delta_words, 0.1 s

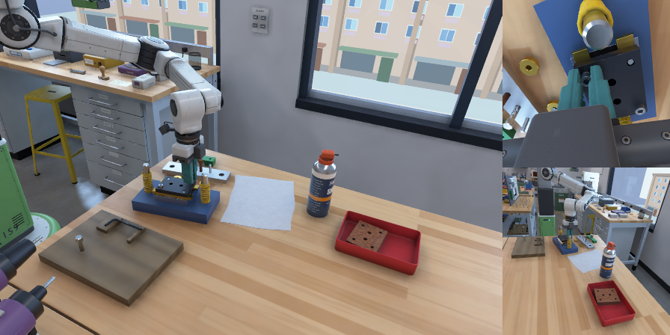R -157 575 889, 0 100 0, -37 0 -93, 11. Base. Camera 667, 2 51 86, 100 -4 0

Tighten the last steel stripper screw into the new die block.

R up 1 cw 31 close 11
